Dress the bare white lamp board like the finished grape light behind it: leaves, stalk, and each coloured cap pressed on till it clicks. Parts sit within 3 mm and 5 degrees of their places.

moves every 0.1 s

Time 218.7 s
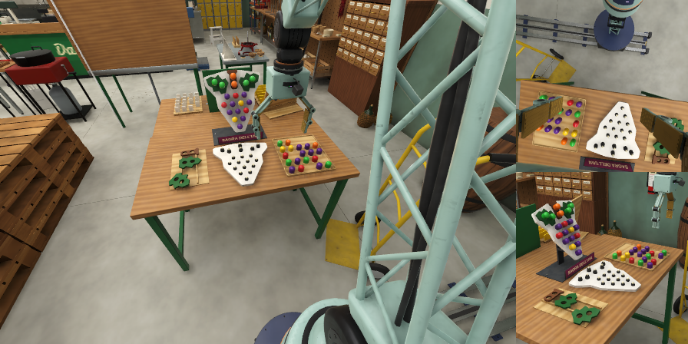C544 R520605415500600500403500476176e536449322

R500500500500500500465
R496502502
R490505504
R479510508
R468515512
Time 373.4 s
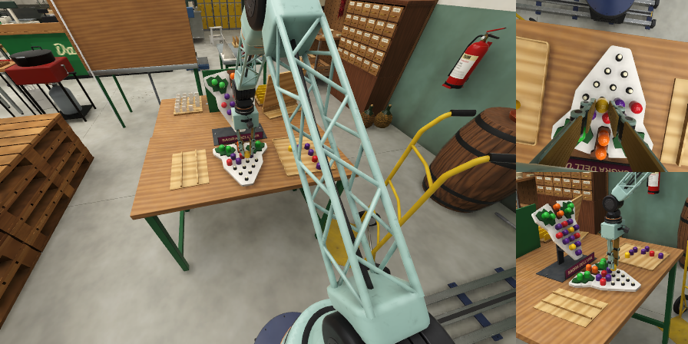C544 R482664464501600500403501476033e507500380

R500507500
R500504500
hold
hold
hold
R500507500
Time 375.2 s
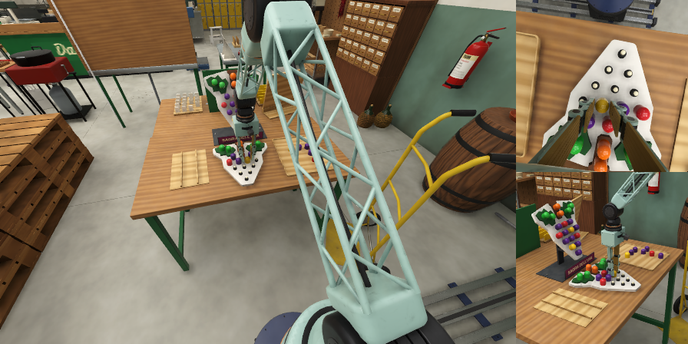C544 R482674464500600500403500476039e506506384

R500492500
R500486500
R500486500
R500494500
R500499500500500500500
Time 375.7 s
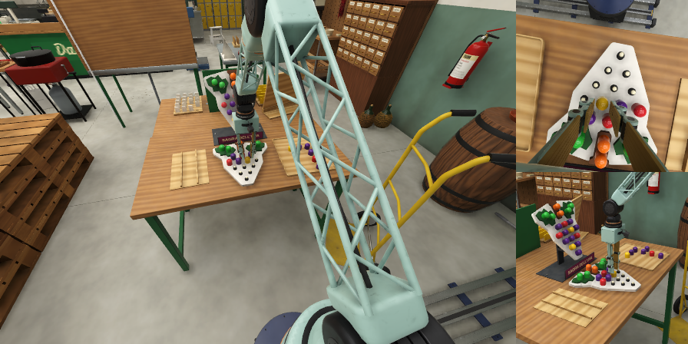C544 R482670464500600500403500476039e507503382

R500499500500500500461
hold
hold
hold
hold
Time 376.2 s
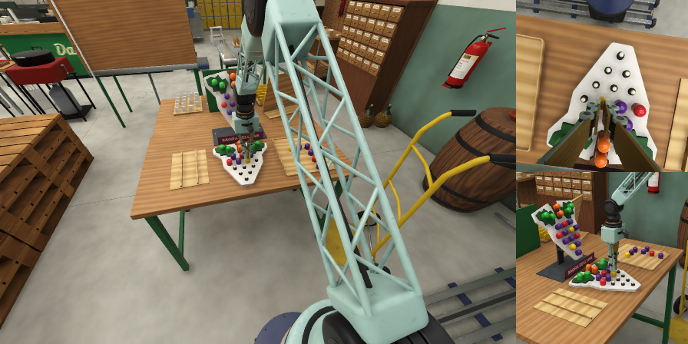C544 R482669464500600500403500476000e507503383

hold
R500501500
R500506500
R500511500
R500514500
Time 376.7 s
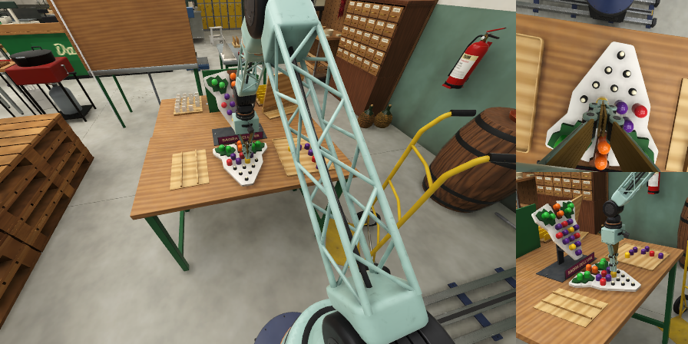C544 R482671464500600500403500476000e507504383

R500516499
R500517499
hold
hold
R500503500
R501491500500500500534
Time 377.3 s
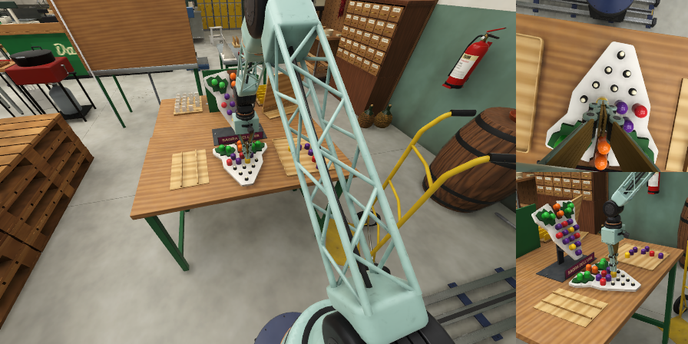C544 R482671464500600500403500476000e507504383

R507487502
R516487506
R528493513
R540495517
R548495521
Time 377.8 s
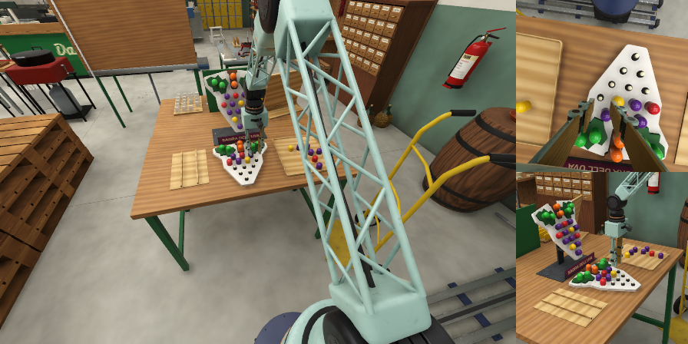C544 R493666468500600500403500476040e514502384

R552498523
R553499522
R553500522
R553500523
R553501523
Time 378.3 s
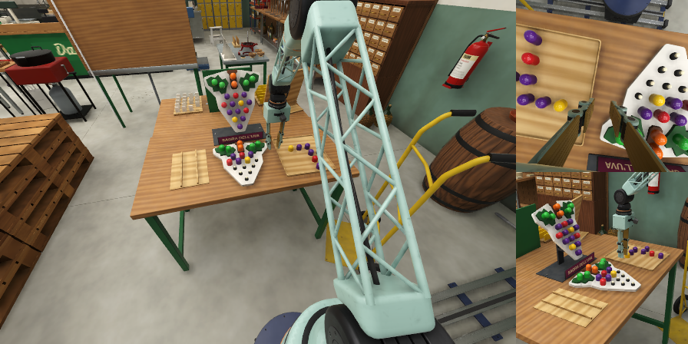C544 R523665481499600499403499476040e531506390

R552500523
R553500522
R553502523
R552503522
R547504521
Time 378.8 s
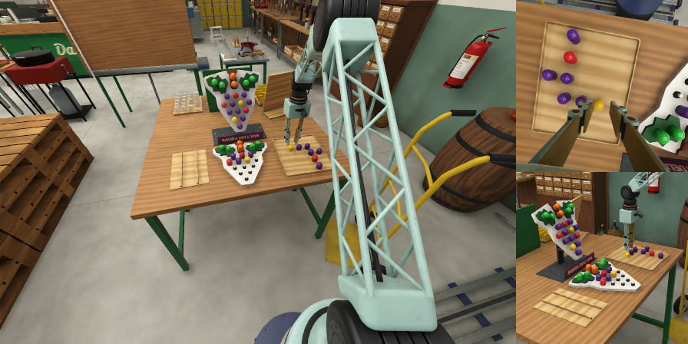C544 R550666493499600499403499476040e547514395

R542506518
R531508514
R520509508
R509509504
R502508502
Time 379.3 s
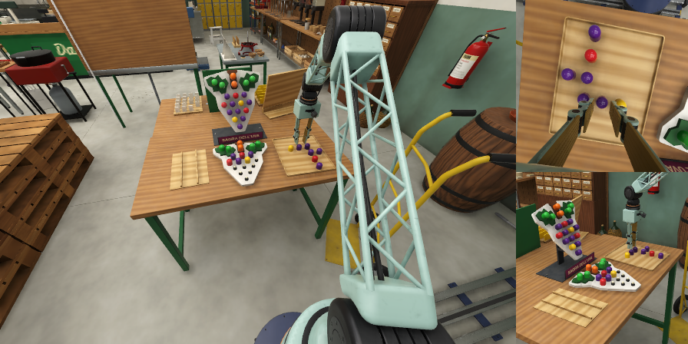C544 R562670499499600500403499476040e556522399

R500507500
R499504499
hold
hold
R500506500
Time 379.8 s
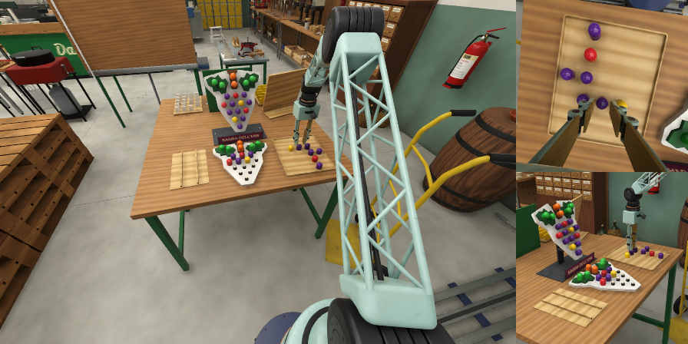C544 R562671498500600500403500476040e555522400

R500513500
R500516500
R500513500
R500507500
R500505500
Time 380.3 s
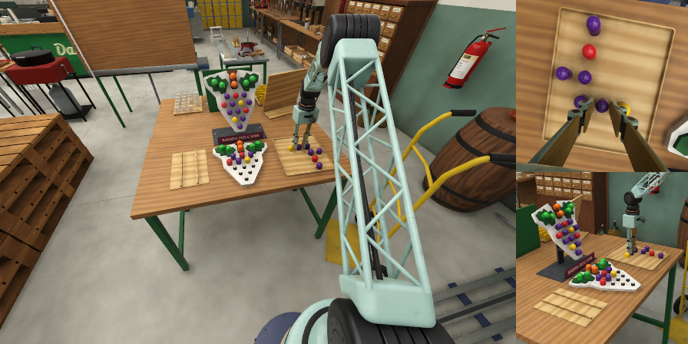C544 R562677498500600500403500476040e556526401

hold
R500500500500500500460
hold
hold
hold
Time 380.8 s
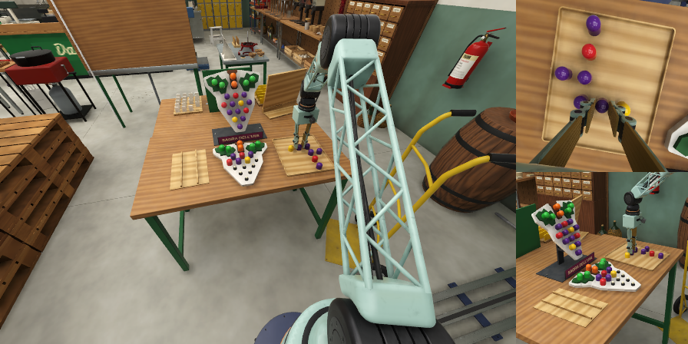C544 R562678498500600500403500476033e556526401

hold
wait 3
R500490500
R499479499
R493471496
R485472493
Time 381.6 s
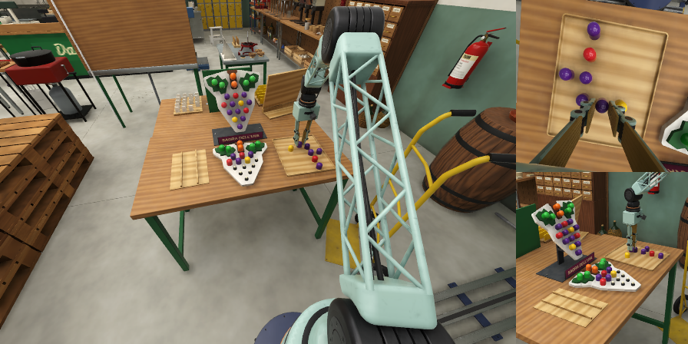C544 R561670498500600501403500476033e555521399

R472476487
R461477482
R453484478
R450490476
R449496477
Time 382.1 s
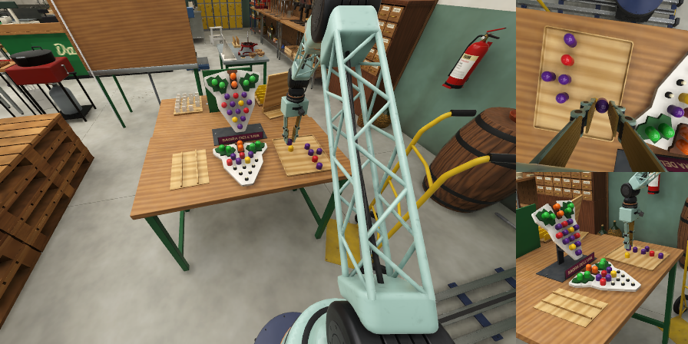C544 R541661488501600501403501476033e543507391

R448499476
R449500476
R449500475
R449501476
R449501477
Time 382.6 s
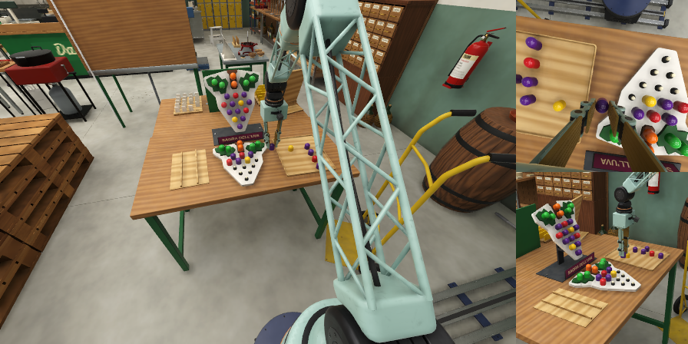C544 R514660476501600501403501476033e527500385

R453504478
R460505481
R471505486
R481506491
R491508496
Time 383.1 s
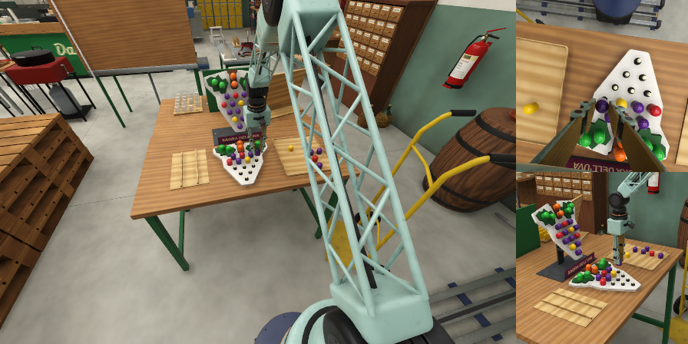C544 R496663467501600500403501476033e516499381

R497509499
R500507500
R500504500
hold
hold
